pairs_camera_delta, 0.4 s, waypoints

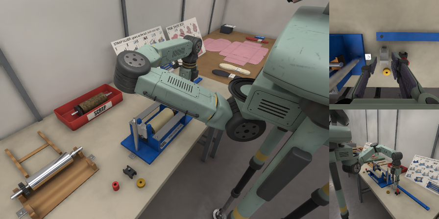R 108 -89 893, -3 77 64, 60 -50 63, 38. Base. Camera 1385, 3 -76 -65

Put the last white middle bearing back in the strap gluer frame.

position x=-1 y=+14 z=+12 rotation rx=+0.1 ry=+0.0 rz=+0.0 | base forward=+0 left=+0 turn_left=+0.0
